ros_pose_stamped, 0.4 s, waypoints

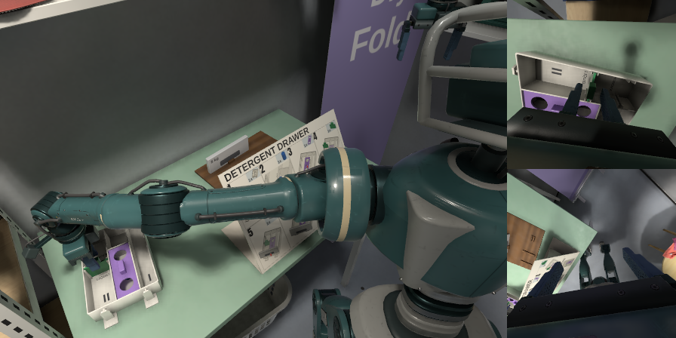R 467 -45 413, 0 0 -100, 0 -100 0, 110. L 17 810 68, 0 0 -100, 84 54 0, 34. Base. Camera -355 325 761, 72 9 -69, 8 -100 -5
right_pose: {position: {x: 0.4674, y: -0.0450, z: 0.4127}, orientation: {x: 1.000, y: 0.000, z: 0.000, w: 0.000}}
right_gripper: {position: 0.1100}
left_pose: {position: {x: 0.0172, y: 0.8102, z: 0.0685}, orientation: {x: 0.480, y: 0.877, z: -0.001, w: 0.001}}
left_gripper: {position: 0.0339}
base: {forward: 0.0000, left: 0.0000, turn_left: 0.000}

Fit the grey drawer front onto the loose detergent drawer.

right_pose: {position: {x: 0.4673, y: -0.0454, z: 0.4128}, orientation: {x: 1.000, y: 0.000, z: 0.000, w: 0.000}}
left_pose: {position: {x: 0.0527, y: 0.7666, z: 0.1120}, orientation: {x: 0.468, y: 0.884, z: -0.001, w: 0.001}}
base: {forward: -0.0001, left: 0.0000, turn_left: 0.000}
